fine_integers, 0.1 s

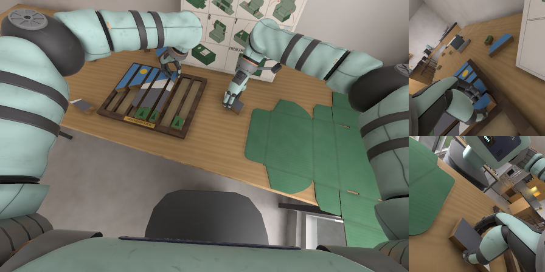R 526 -84 820, 0 0 -100, -75 66 0, 40, tips 12 14 104, 20 66 105, 5 66 105. L 633 149 841, 0 -8 -100, -22 -97 7, 17, tips 12 -24 104, 20 -54 105, 6 -54 105. Base. Camera 193 3 1239, 41 3 -91, 5 -100 -1
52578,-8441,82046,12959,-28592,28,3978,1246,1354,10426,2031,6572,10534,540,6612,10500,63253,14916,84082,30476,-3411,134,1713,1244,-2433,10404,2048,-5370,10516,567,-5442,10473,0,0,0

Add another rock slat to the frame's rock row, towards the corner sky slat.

52503,-8468,81991,12958,-28595,34,2253,1346,2854,10226,1931,5772,10433,540,5912,10400,63079,14967,83815,30467,-3411,118,241,1397,-3845,10002,1910,-4613,10286,521,-4815,10245,2,-23,0
